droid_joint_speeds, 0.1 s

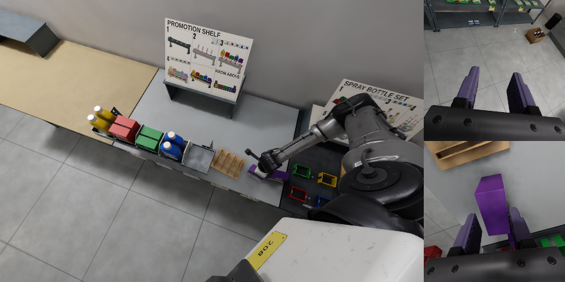R joints 23 61 -97 106 24 -46 60, 183 -338 922, 1 1 -100, 28 -96 0, 44. L joints 52 118 -105 118 8 -68 -34, 130 758 1282, 6 88 -46, 99 1 13, 44. Torso joints 677. Base. Head -40 69. Camera 203 -36 1800, 28 -23 -93, -65 -76 0

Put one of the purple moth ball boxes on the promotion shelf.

[-0.02, -0.03, 0.01, -0.05, -0.01, 0.02, 0.00, 0.30, 0.00, 0.00, 0.01, 0.00, 0.00, 0.00, -0.01, 0.53, -0.001, 0.000, 0.000, 0.00, 0.00, 0.00]
